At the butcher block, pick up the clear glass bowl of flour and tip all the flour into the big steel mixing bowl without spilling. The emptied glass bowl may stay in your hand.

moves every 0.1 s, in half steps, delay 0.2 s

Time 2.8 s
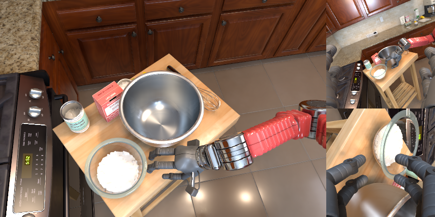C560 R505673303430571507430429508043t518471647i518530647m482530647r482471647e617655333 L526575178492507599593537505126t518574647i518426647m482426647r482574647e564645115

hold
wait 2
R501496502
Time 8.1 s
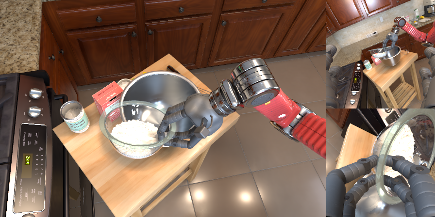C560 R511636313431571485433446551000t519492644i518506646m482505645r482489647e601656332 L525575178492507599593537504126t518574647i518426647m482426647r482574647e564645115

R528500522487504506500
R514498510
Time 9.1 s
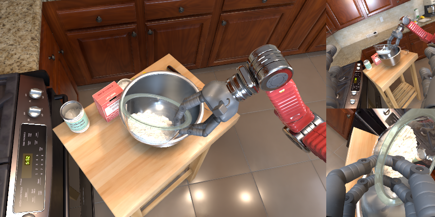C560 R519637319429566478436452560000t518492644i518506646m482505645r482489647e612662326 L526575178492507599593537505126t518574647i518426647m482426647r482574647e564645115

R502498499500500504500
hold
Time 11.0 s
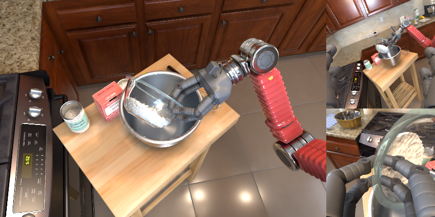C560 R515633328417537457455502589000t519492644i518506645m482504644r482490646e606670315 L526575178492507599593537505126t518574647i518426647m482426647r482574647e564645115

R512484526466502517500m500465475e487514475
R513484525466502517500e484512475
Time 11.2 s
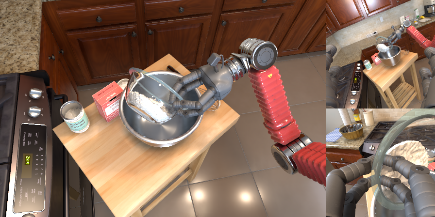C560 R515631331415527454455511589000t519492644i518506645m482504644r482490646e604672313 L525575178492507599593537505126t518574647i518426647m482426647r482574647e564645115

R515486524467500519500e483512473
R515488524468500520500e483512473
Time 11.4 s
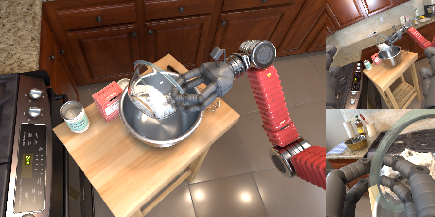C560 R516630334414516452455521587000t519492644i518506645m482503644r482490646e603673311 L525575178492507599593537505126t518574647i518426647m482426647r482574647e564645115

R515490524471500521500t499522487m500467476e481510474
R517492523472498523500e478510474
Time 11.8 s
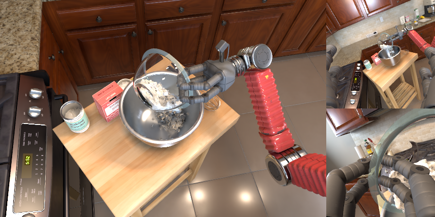C560 R519628339413492451451535580000t519492644i518506645m482503644r482490646e599675305 L525575178492507599593537505126t518574647i518426647m482426647r482574647e564645115

R520496520474496526500e475506476
R520498520475496528500i500461470m500467478r500546462e473506477
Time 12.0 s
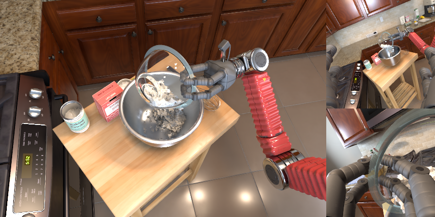C560 R521627341415479451447540575000t518492644i518506645m482503643r482490646e597677303 L525575178492507599593537505126t518574647i518426647m482426647r482574647e564645115

R518500517475494528500e472504478
R520502516476494530500e472502478
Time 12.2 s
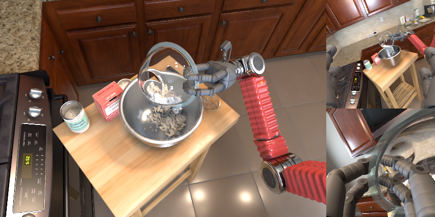C560 R524627344419466453442542570000t518492644i518506645m482503643r482490646e595677300 L526575178492507599593537505126t518574647i518426647m482426647r482574647e564645115

R520504516477494531500e469502477
R519504514480494532500e467500481
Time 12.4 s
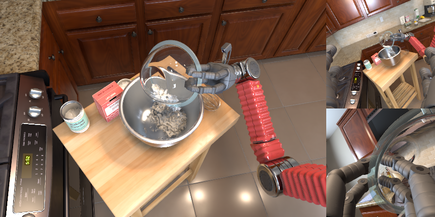C560 R526627346424454455436542564000t518492644i518505645m482503644r482490646e592678298 L526575178492507599593537505126t518574647i518426647m482426647r482574647e564645115

R516502511484496527500e471498485
R513500509488496522500e478498488
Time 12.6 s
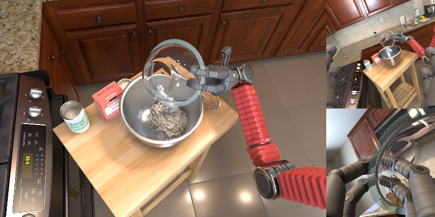C560 R528628348430442458430540559000t518492644i518505645m482503644r482490646e589678295 L526575178492507599593537505126t518574647i518426647m482426647r482574647e564645115

R508498505494498513500e486498493
R503496501e493498497
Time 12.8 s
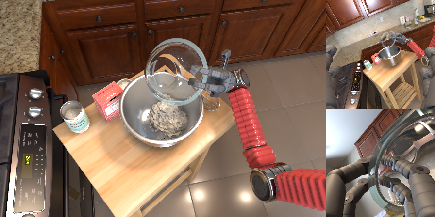C560 R530628349436434460426537556000t518492645i518505645m482503644r482490646e586678294 L525575178492507599593537505126t518574647i518426647m482426647r482574647e564645115

Re497500499
Rt500523486m500468479r500546461
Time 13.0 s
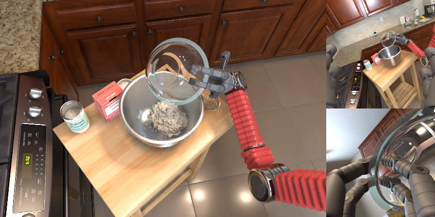C560 R530629350439431461425536555000t518492645i518505645m482503644r482490646e585678293 L525575178492507599593537505126t518574647i518426647m482426647r482574647e564645115

hold
hold
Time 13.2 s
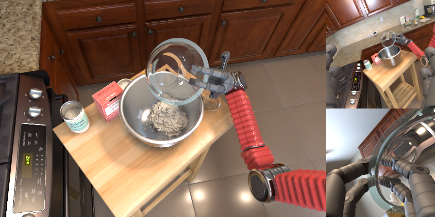C560 R530629350439431461425536555000t518492645i518505645m482503644r482490646e585678293 L526575178492507599593537505126t518574647i518426647m482426647r482574647e564645115

hold
R496492498506496494500
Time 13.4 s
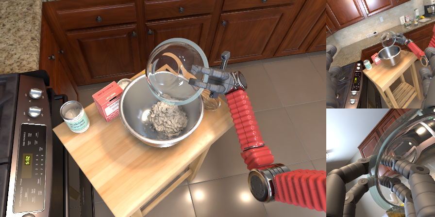C560 R530629350439431461425536555000t519492644i518505645m482503644r482490646e585678293 L525575178492507599593537505126t518574647i518426647m482426647r482574647e564645115

R491488494513494487500
R485484488519492481500
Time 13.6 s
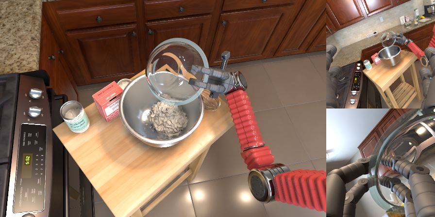C560 R530629349438432461425536555000t519492644i518505645m482503644r482490646e585678293 L526575178492507599593537505126t518574647i518426647m482426647r482574647e564645115

R481482486524490478500
R480484484527490476500
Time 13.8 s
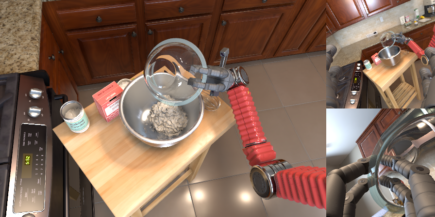C560 R528628349435439455426538555000t519492644i518505645m482503644r482490646e587677296 L526575178492507599593537505126t518574647i518426647m482426647r482574647e564645115

R482486483525490477500
R479488478525490477500
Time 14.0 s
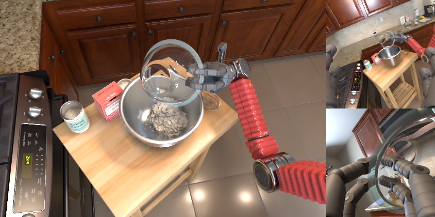C560 R526627347431450447428540556000t519492644i518505645m482503644r482490646e589676300 L526575178492507599593537505126t518574647i518426647m482426647r482574647e564645115

R476488473530490476500m501469480r500546460e526480545
R474492467530492476500e536478546
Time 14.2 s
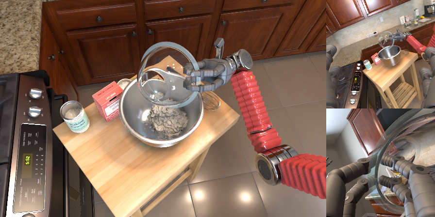C560 R524626345429462440430542557000t519492644i518505645m482503644r482490646e591675305 L526575178492507599593537505126t518574647i518426647m482426647r482574647e564645115

R475494461529492479500
R474496455530492481500
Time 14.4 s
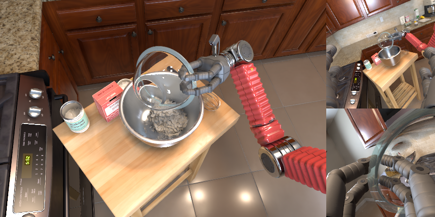C560 R520626341428477434432543559000t519492644i518506645m482503644r482490646e594672310 L525575178492507599593537505126t518574647i518426647m482426647r482574647e564645115

R472496452530492481500
R470498450530492483500
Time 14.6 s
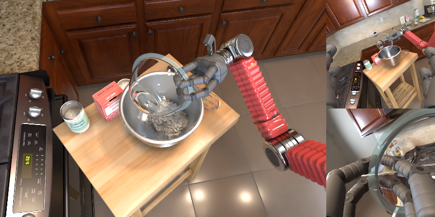C560 R517626336429491430434542562000t519492644i518505645m482503644r482490646e597670315 L526575178492507599593537505126t518574647i518426647m482426647r482574647e564645115

R471500447532492484500
R474502448532492484500t499524485
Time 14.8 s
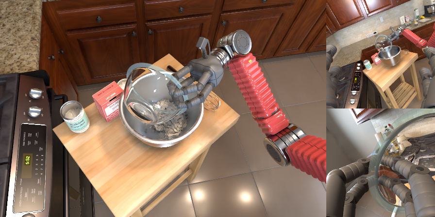C560 R514627331431504428435540565000t519492644i518506645m482503644r482490646e598668318 L525575178492507599593537505126t518574647i518426647m482426647r482574647e564645115

R474502445534492486500
R474502445535492487500m501469481r501547459
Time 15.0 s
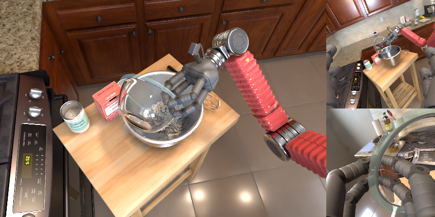C560 R511628325434518427435536567000t519492644i518505645m482503644r482490646e598666321 L526575178492507599593537505126t518574647i518426647m482426647r482574647e564645115

R475502447536492489500
R478502450537492491500
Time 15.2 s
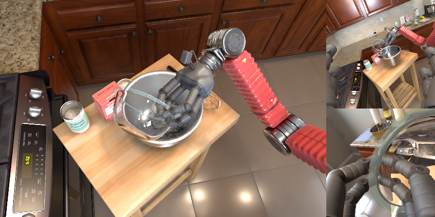C560 R508629319438531428435532569000t518492644i518506645m482503644r482490646e597663325 L526575178492507599593537505126t518574647i518426647m482426647r482574647e564645115

R481504452537492491500
R484502456538492492500
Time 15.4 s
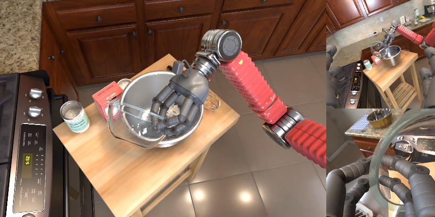C560 R505630313442544431435525571000t518492644i518506645m482504644r482490646e596659328 L525575178492507599593537505126t518574647i518426647m482426647r482574647e564645115

R484498460537492495500
R485496462537492498500
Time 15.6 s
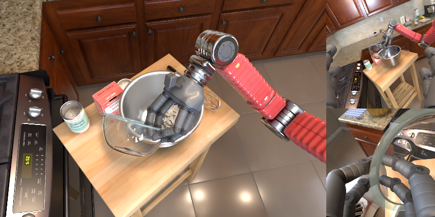C560 R503632308446555436433518572000t518492644i518506645m482504645r482491646e594655332 L525575178492507599593537505126t518574647i518426647m482426647r482574647e564645115

R486496466537490498500m501467478r500546458
R489496471537490498500
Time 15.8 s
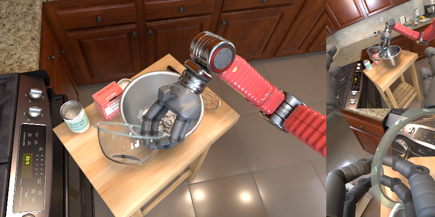C560 R501632304450566444431509572000t518492644i518506645m482505645r482491646e592650336 L525575178492507599593537505126t518574647i518426647m482426647r482574647e564645115

R489498476536490501500
R490500478537490502500
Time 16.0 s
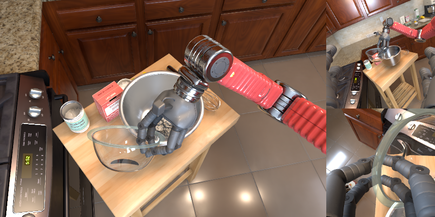C560 R499633301453574451429501570000t518492644i518506645m482505645r482491646e589644340 L525575178492507599593537505126t518574647i518426647m482426647r482574647e564645115

R493500481537490505500
R494500487538490507500e480448517
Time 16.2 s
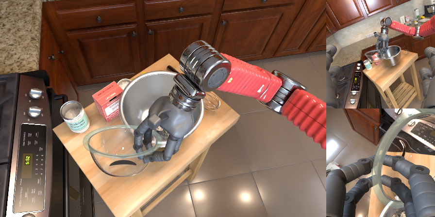C560 R498634298455580460426492567000t518492644i518506645m482505645r482491646e586638343 L525575178492507599593537505126t518574647i518426647m482426647r482574647e564645115

R495502492536488508500e484450515
R494502494536488508500e485446514
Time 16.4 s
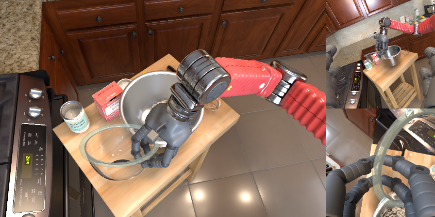C560 R497635297455584470424482562000t518492644i518506645m482505645r482491646e584631346 L525575178492507599593537505126t518574647i518426647m482426647r482574647e564645115

R495502496536488508500e487448513
R499502498535488511500
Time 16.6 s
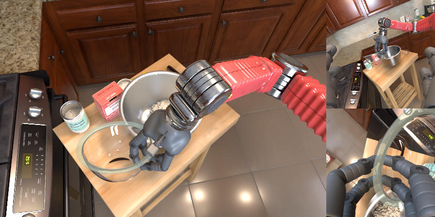C560 R496636296455587480421472555000t518492644i518506645m482505645r482491646e582625348 L525575178492507599593537505126t518574647i518426647m482426647r482574647e564645115

R501504502534488512500t500523486m501465476
R502502503531488511500
